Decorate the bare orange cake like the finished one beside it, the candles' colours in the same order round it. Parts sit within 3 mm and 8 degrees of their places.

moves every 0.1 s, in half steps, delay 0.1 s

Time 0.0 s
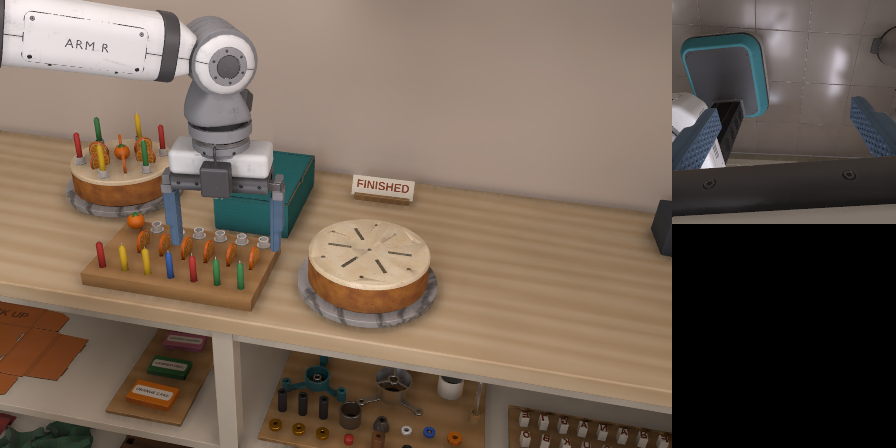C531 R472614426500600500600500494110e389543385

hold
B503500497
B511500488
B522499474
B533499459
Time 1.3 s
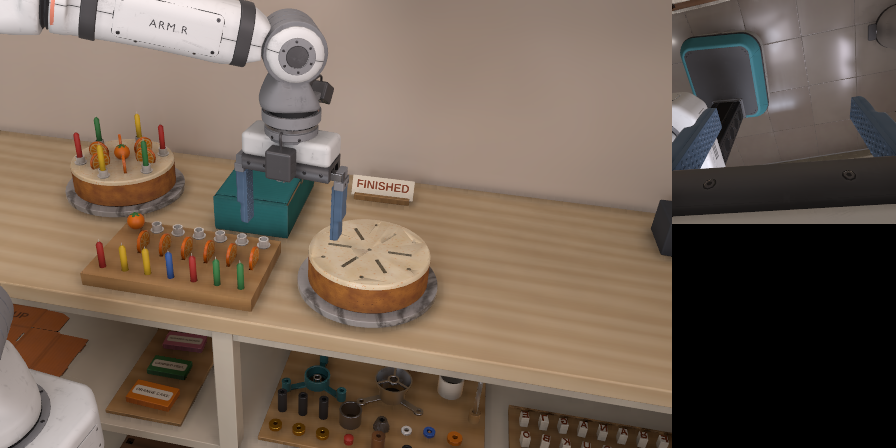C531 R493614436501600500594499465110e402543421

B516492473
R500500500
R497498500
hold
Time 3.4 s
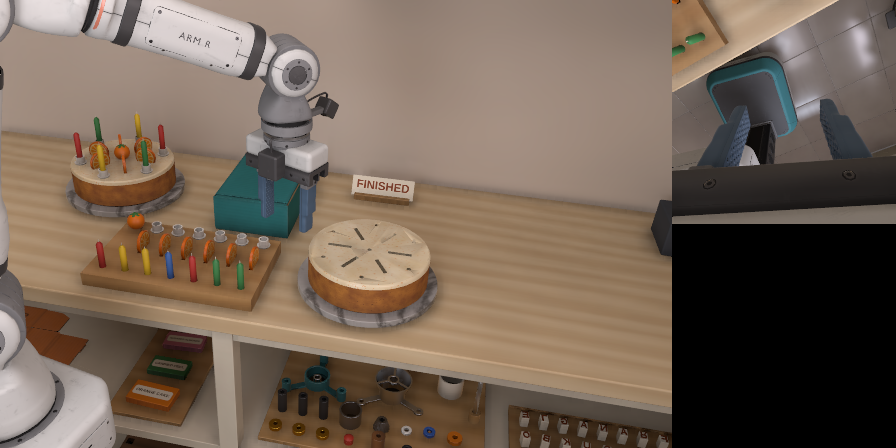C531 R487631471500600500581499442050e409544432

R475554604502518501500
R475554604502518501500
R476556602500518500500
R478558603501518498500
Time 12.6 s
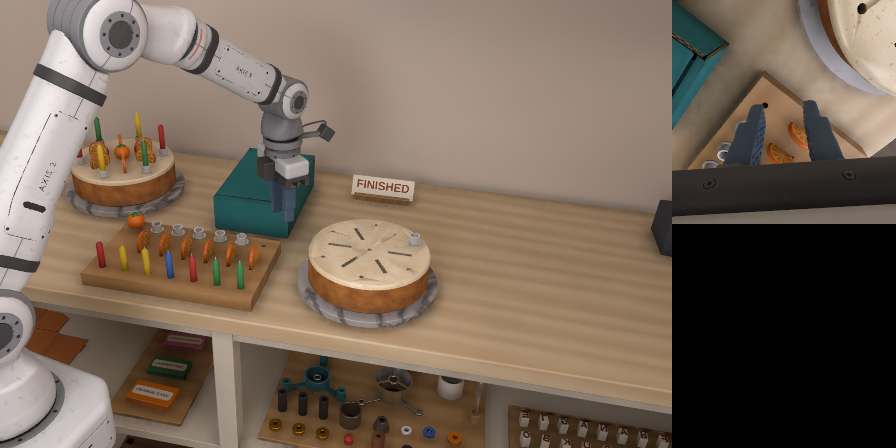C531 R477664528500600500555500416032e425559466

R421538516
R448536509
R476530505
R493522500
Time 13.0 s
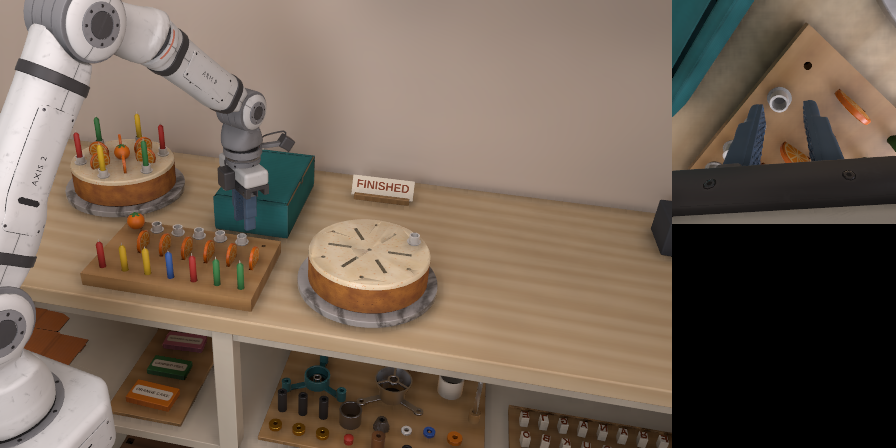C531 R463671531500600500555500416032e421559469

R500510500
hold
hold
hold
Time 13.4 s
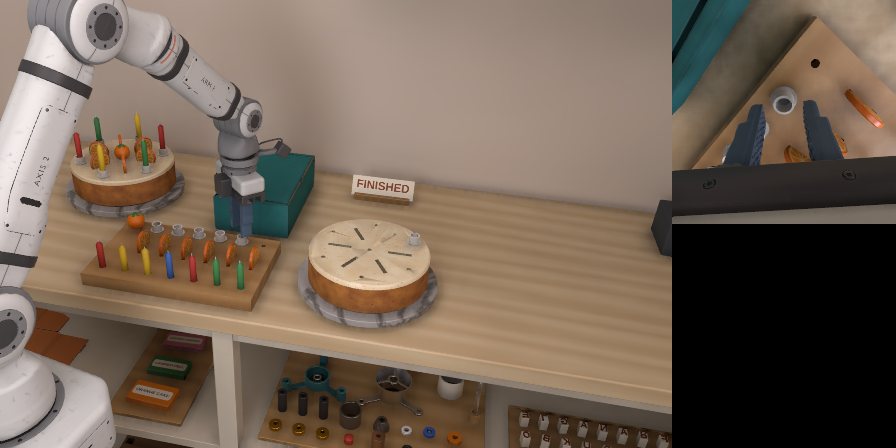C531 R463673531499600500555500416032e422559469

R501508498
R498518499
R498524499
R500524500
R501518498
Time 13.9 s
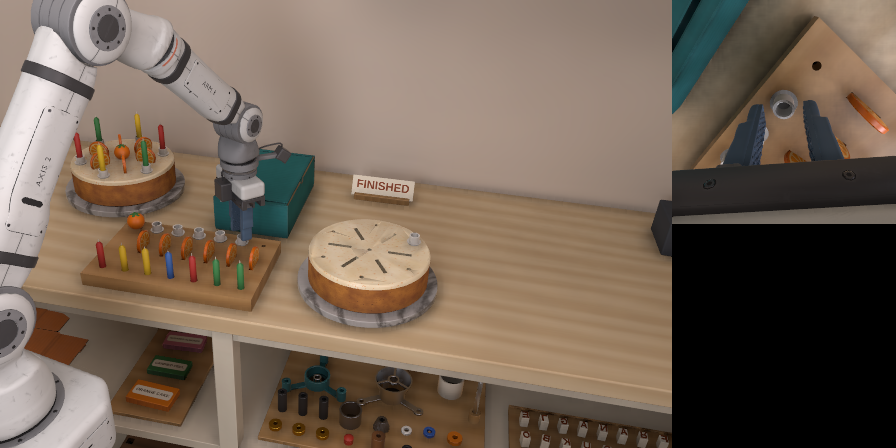C531 R463677531499600500555500416032e423561471

R500512500
hold
hold
R500498500501500498468
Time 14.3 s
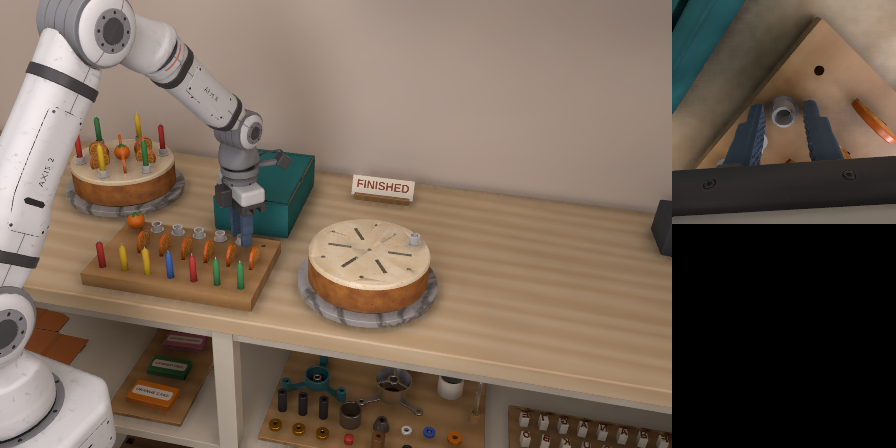C531 R463679531499600500555500416032e423561472

hold
R500500500500500500500
R500500500
hold
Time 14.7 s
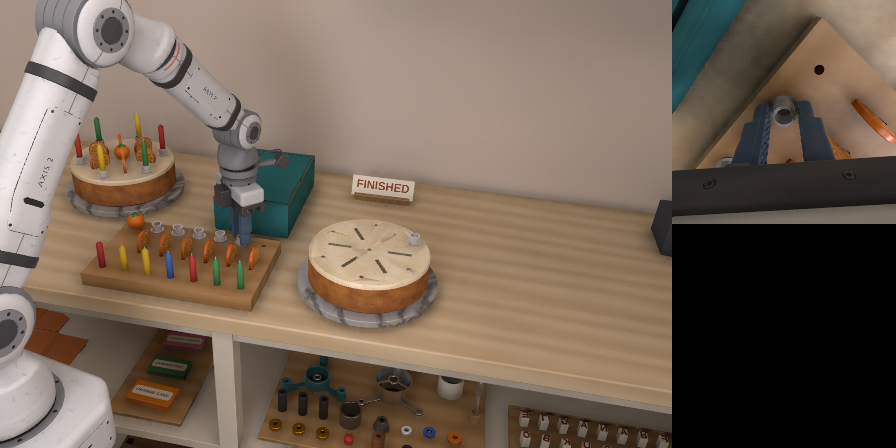C531 R463679531500600500555500416018e423561472

hold
R501496498
R501480498
R501460498
R504438498
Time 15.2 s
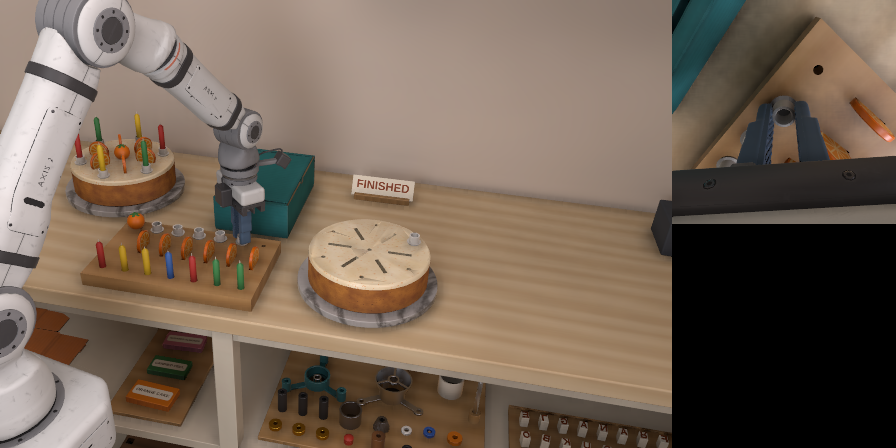C531 R463676531500600500555500416018e422560470

R512424494
R540424483
R568434469
R590450457
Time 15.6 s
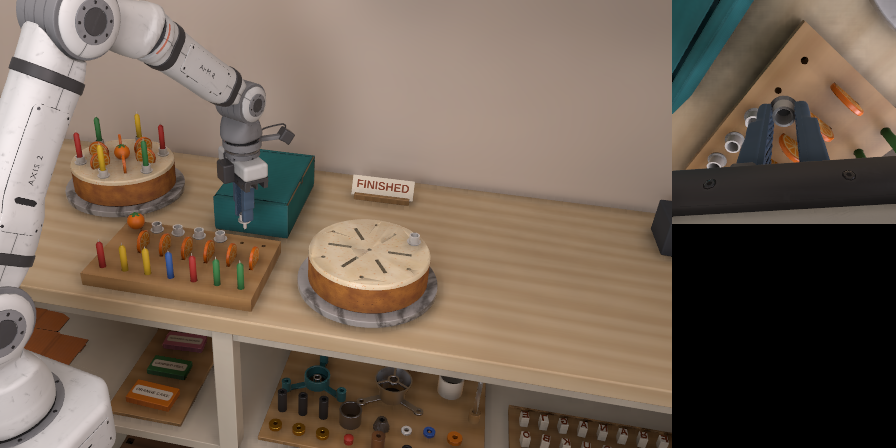C531 R468662528500600500555500416018e421556463

R596460452
R599470452
R602476451
R602482451
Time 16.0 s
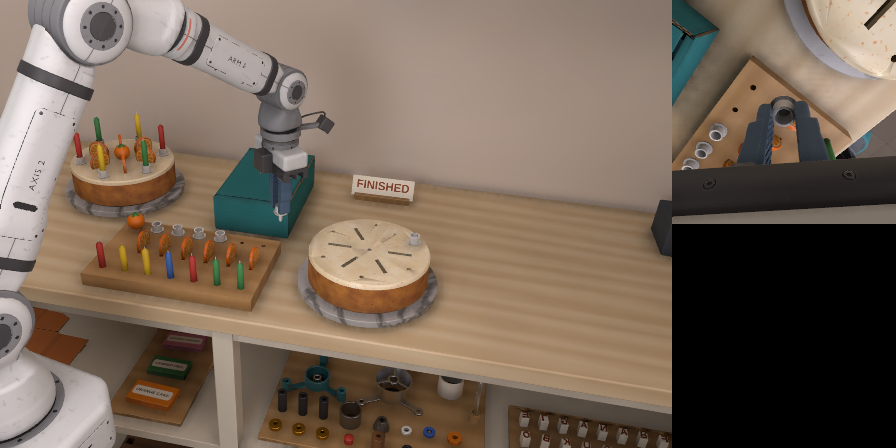C531 R487654519500600500555500416018e429557459

R603484450
R603486450
R603490450
R602492451
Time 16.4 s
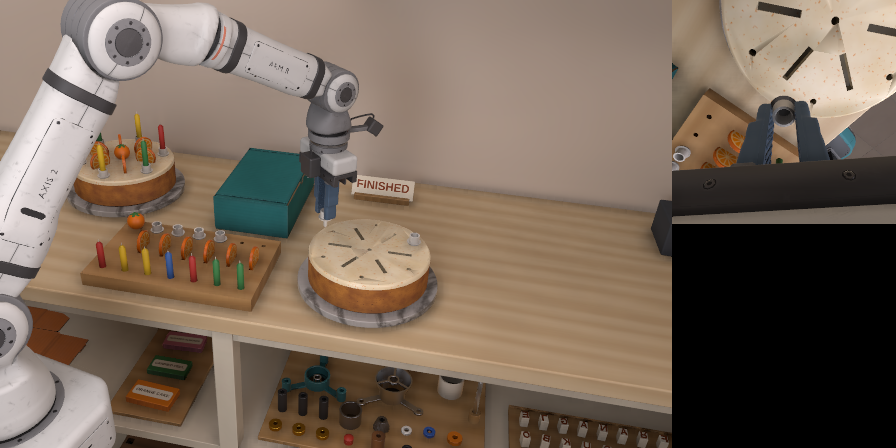C531 R508651509499600500555500416018e439562457

R602494451
R602498451
R598504453
R583512460
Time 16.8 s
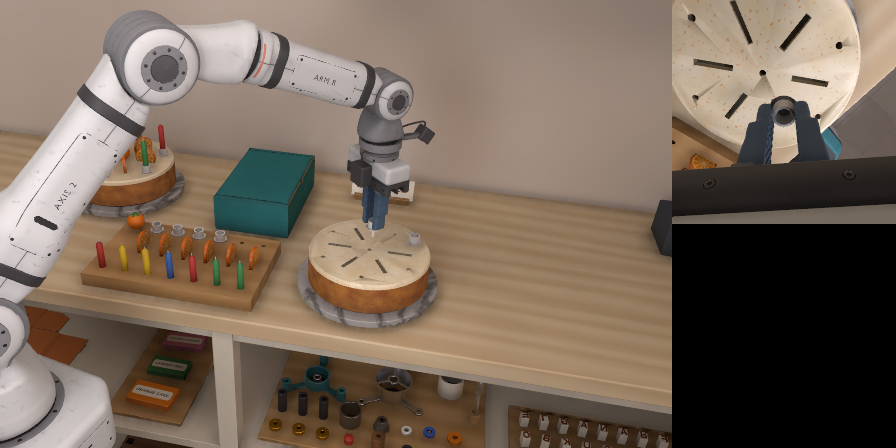C531 R528650499499600500555500416018e452570455

R563518470
R535522484
R512522494
R500514500
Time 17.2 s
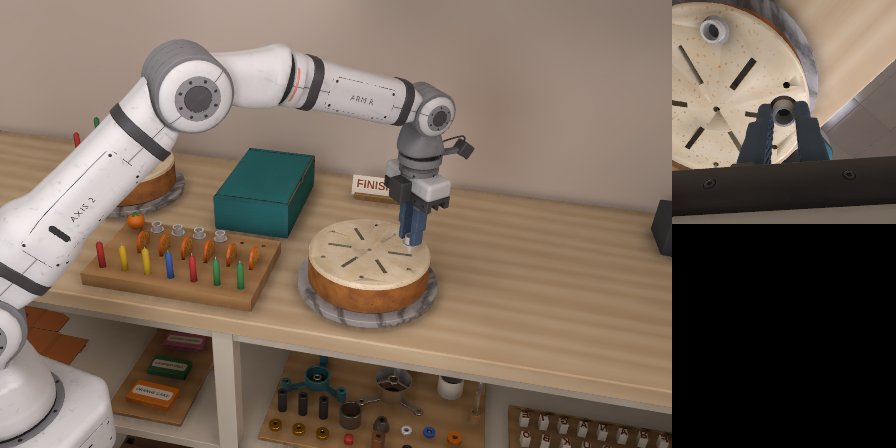C531 R539654494500600500555500416018e458575455

hold
hold
hold
R501516498
R501530498
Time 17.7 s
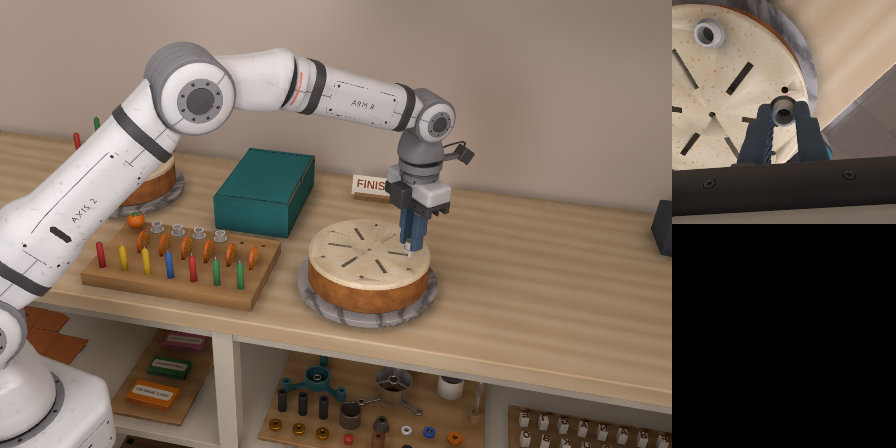C531 R539655494500600500555500416018e458576455

R501532498
R500522500
R498518499
R498522499
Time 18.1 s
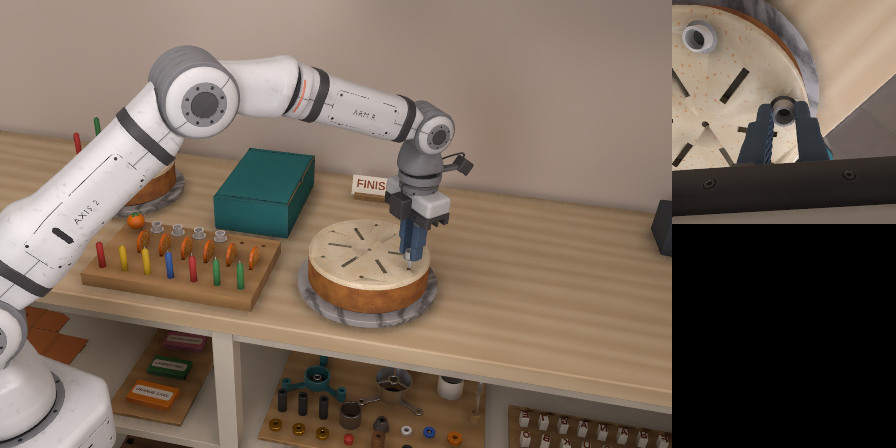C531 R540661493500600500555500416018e459577456

R500522500
R500520500
R500512500
R500506500
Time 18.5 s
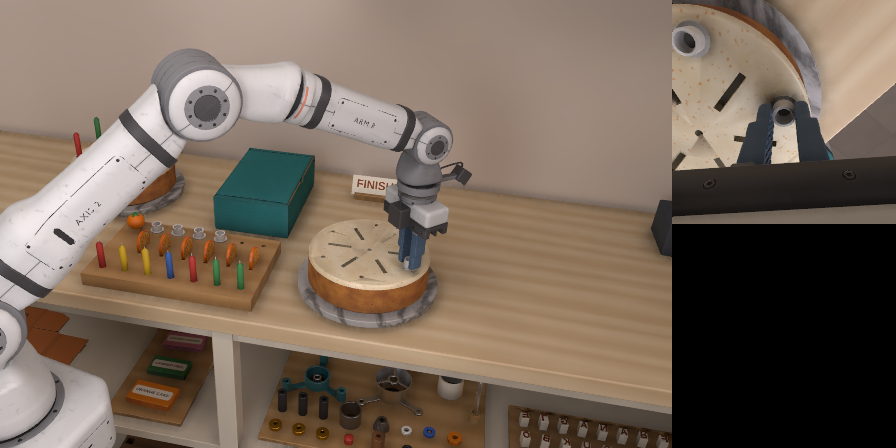C531 R539665493500600500555500416018e460578456

hold
hold
R500502500500500500514
hold
hold
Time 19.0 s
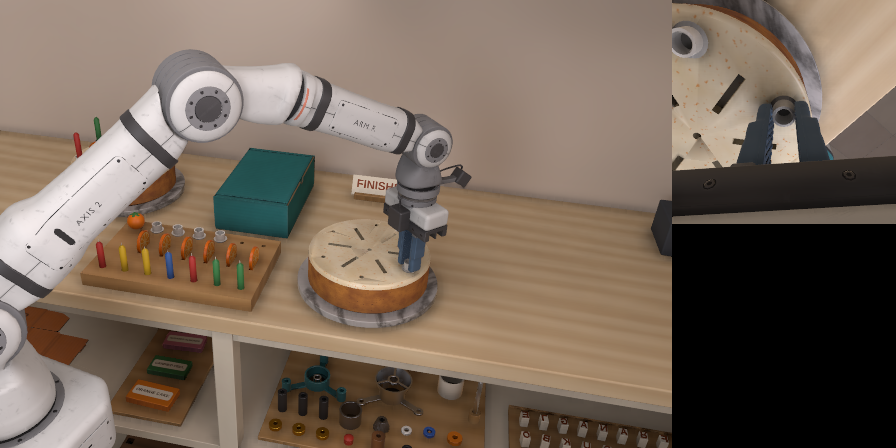C531 R539666493500600500555500416021e460578456

hold
hold
hold
R500488500
R500470500
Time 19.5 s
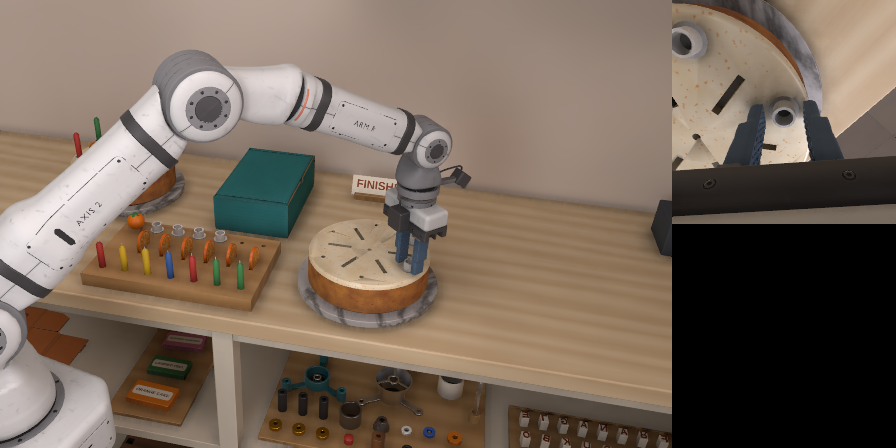C531 R539666493500600500555500416032e460578456

R486454505
R462448517
R433456530
R409470542
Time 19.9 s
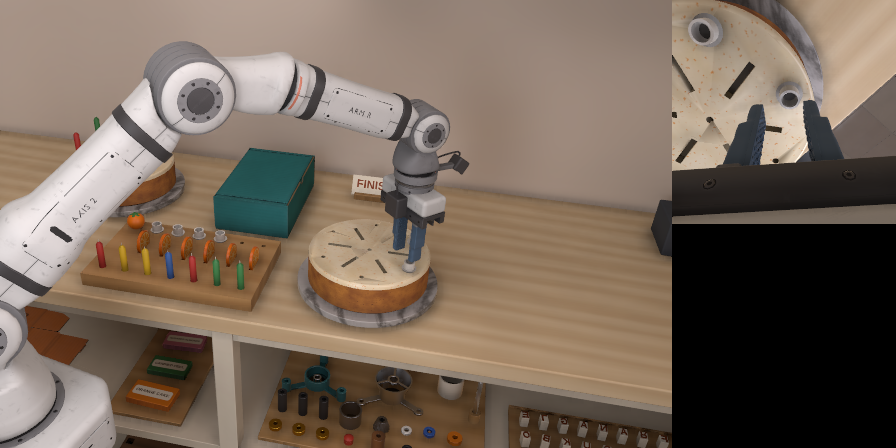C531 R535657496500600500555500416032e454572456

R395488546
R391498548
R391504548
R391508548
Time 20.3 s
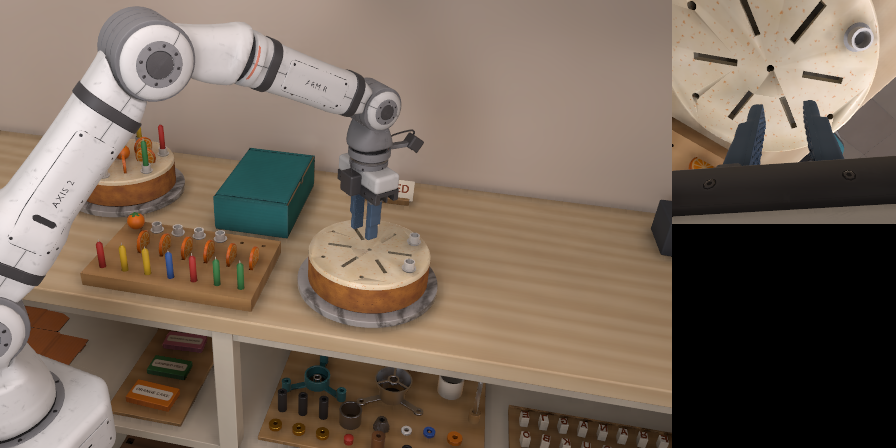C531 R514655505500600500555499416032e440563457

R391514548
R391516548
R394518548
R394520548
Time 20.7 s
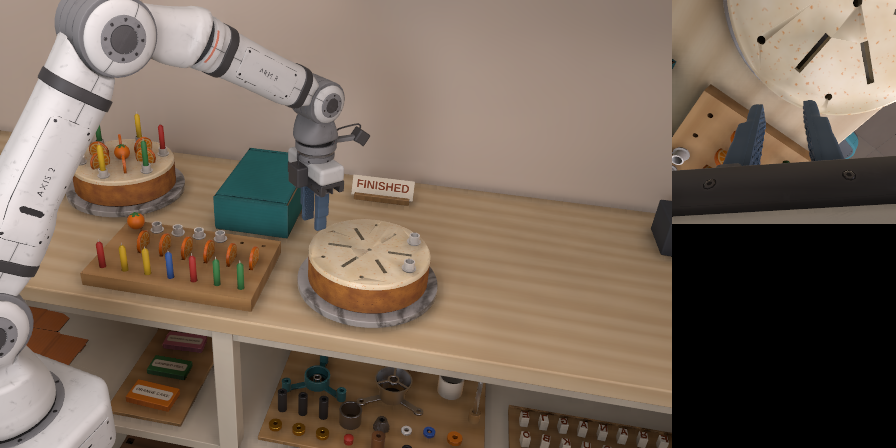C531 R492658515500600500555499416032e429558460

R394524548
R394526548
R395528546
R396530545
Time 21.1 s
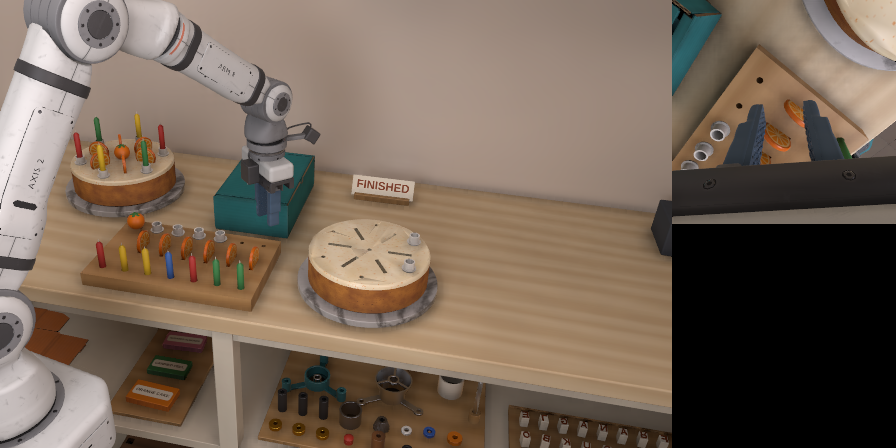C531 R471663525500600500555500416032e421556463

R407532540
R424534535
R450534523
R474530511
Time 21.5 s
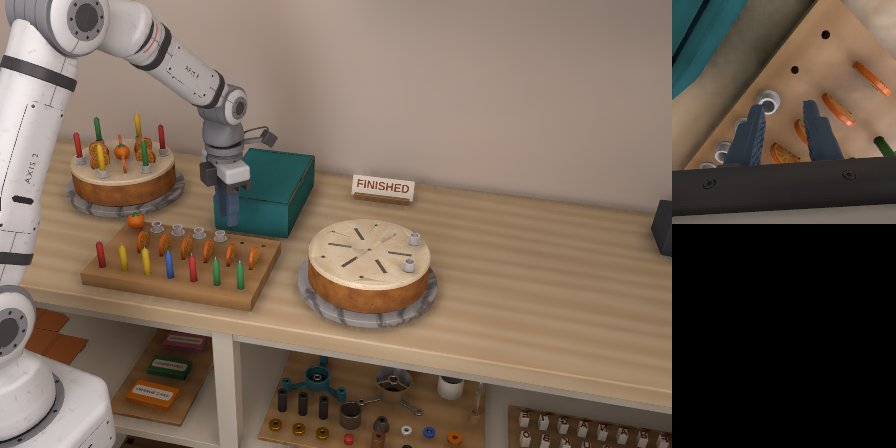C531 R453670533500600500555500416032e416557468

R493522502
R500510500
hold
hold
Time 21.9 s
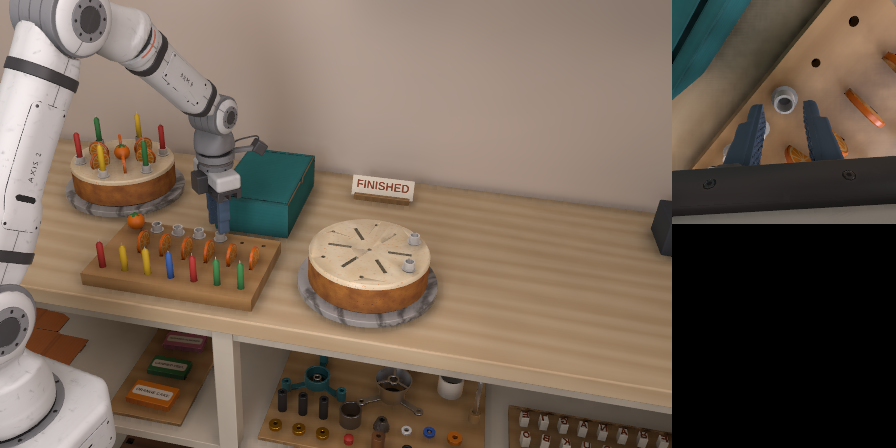C531 R452673533500600500555500416032e416558470

hold
hold
R500508500
R500518500
R500524500
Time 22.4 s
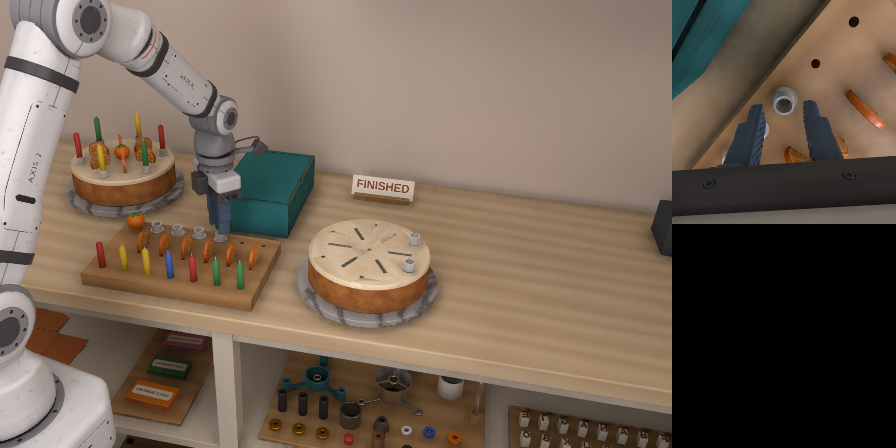C531 R452675533500600500555500416032e417558470

R500524500
R498518499
R500510500
R500504500
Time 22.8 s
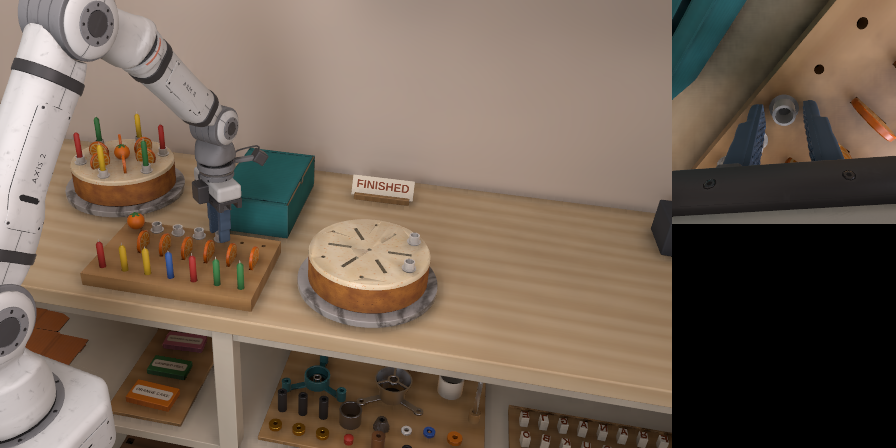C531 R452679533500600500555500416032e418560472

hold
hold
R500498500500500500468
hold
hold
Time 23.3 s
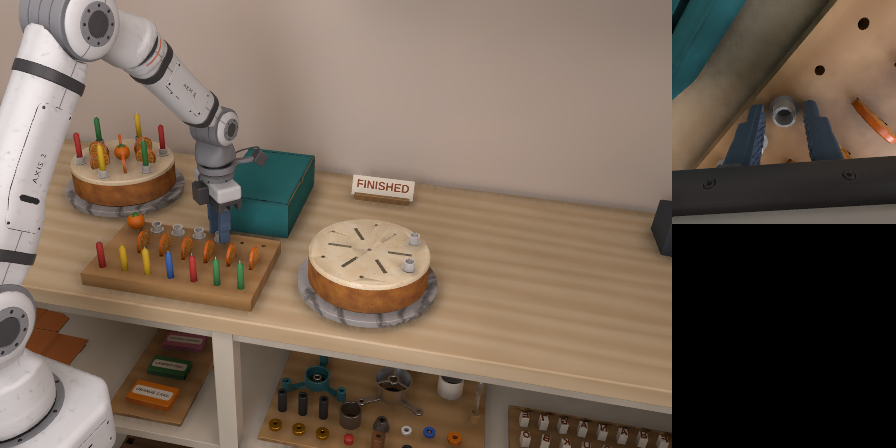C531 R452679533500600500555500416027e418560472

hold
hold
hold
R500498500
R500480500
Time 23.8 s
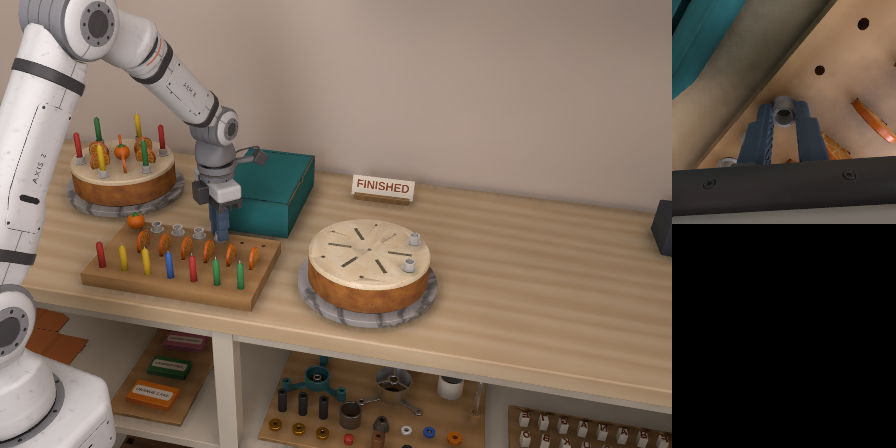C531 R452679533500600500555500416018e418560472

R501458498
R506432499
R518420499
R548422499
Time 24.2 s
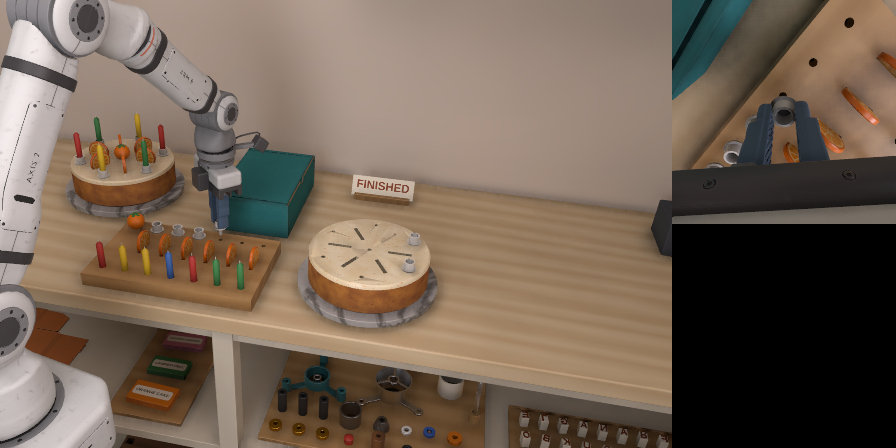C531 R453667533500600500555500416018e415556467

R580434497
R602448497
R611460496
R614470495
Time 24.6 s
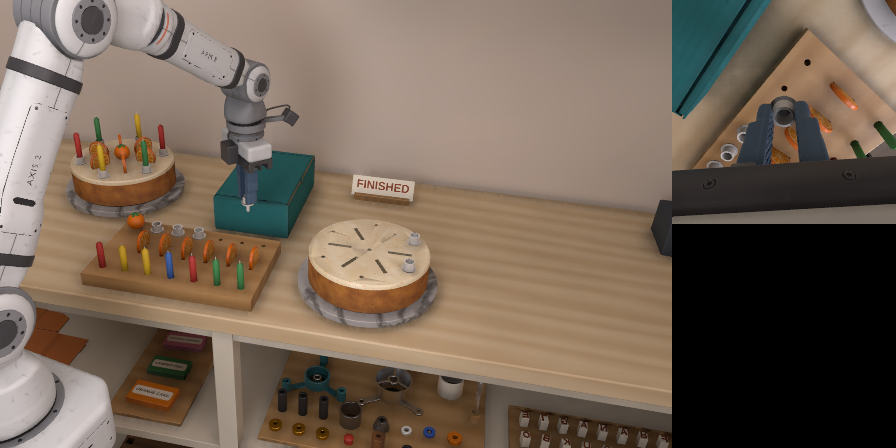C531 R472655533499600500555500416018e422557465

R615478494
R616482495
R616486495
R616488495
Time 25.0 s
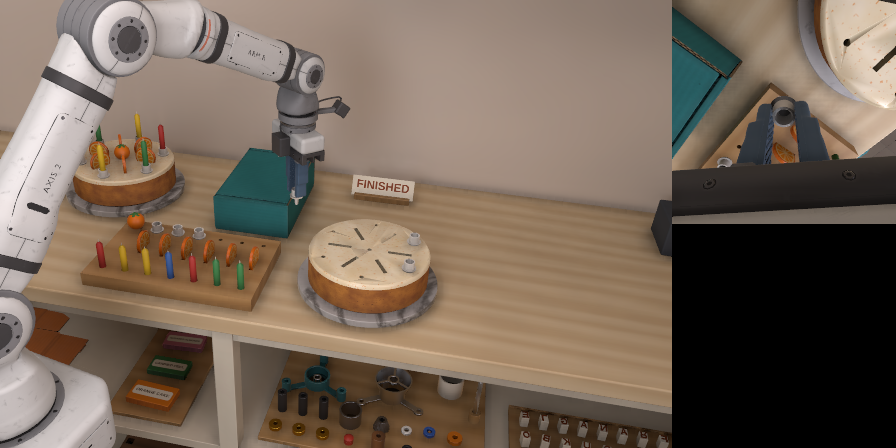C531 R495651531499600500555500416018e434564468

R615492496
R614498495
R611504496
R594510495
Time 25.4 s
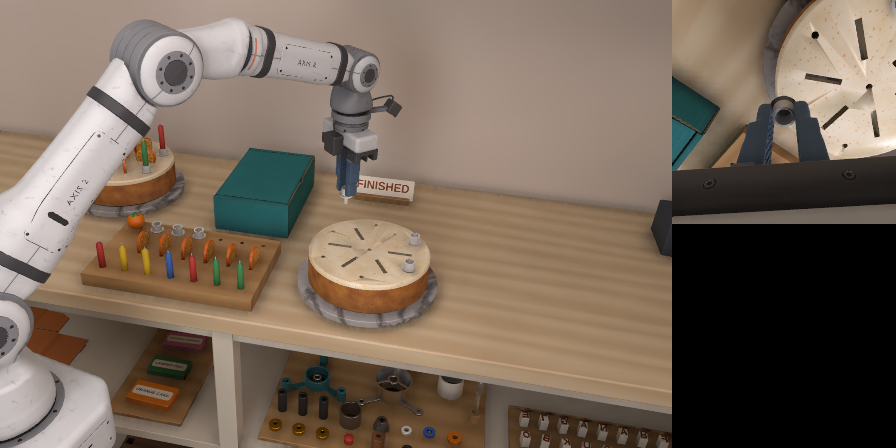C531 R518651530499600500555500416018e448577472

R572516497
R538522499
R516524499
R500516500
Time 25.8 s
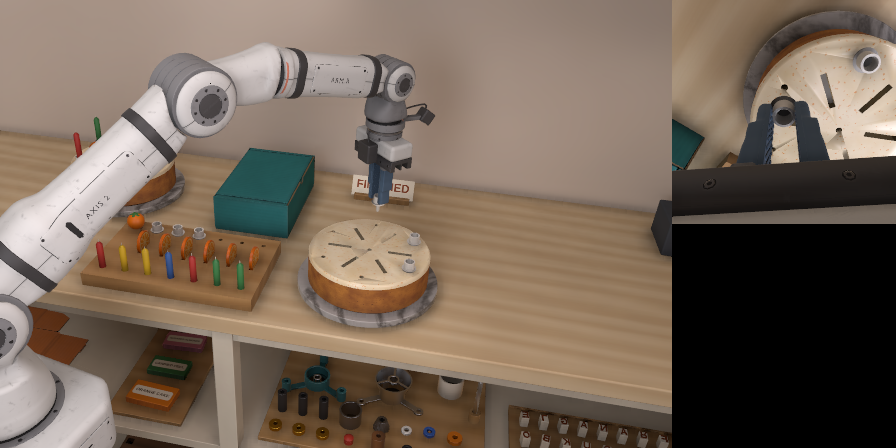C531 R528655530500600500555500416018e455585473

hold
hold
hold
R501514498
R501526498
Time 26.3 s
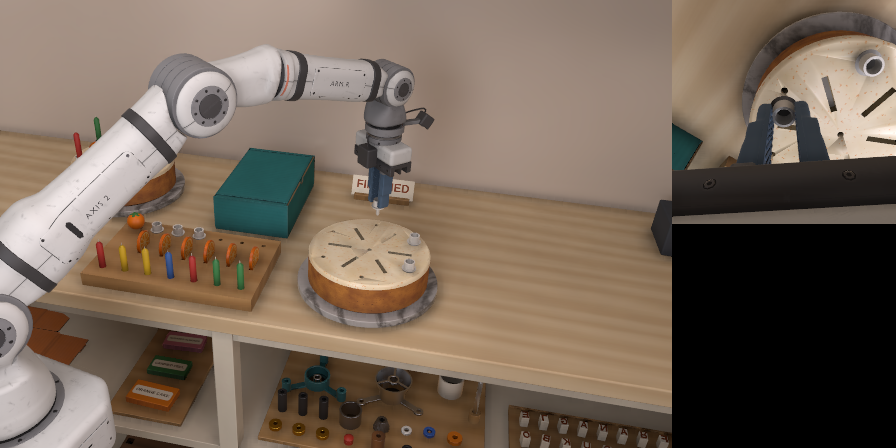C531 R528656530500600500555500416018e455585473

R501530498
R500522500
R500518500
R500520500
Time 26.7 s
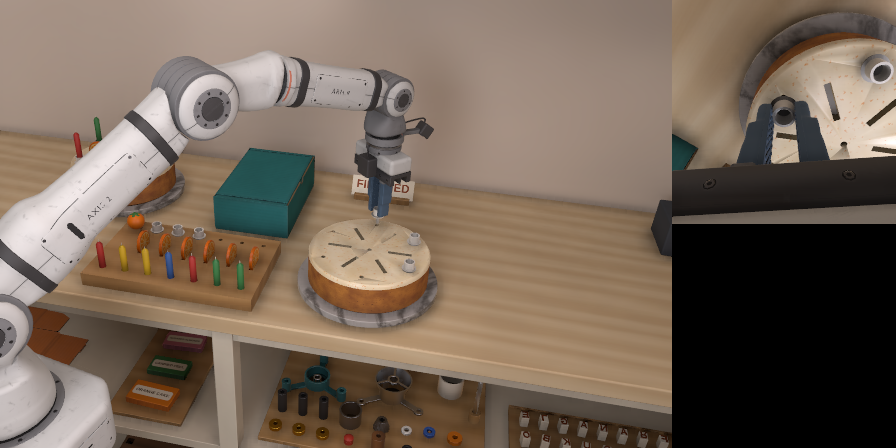C531 R528661530500600500555500416018e456586474

R500520500
R500520500
R500512500
R500508500
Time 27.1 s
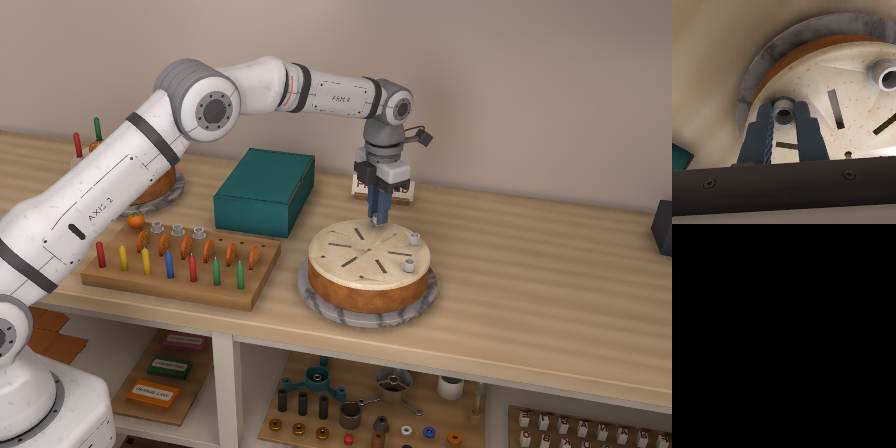C531 R528665530500600500555500416018e456587474

hold
hold
hold
R500500500500500500514
hold
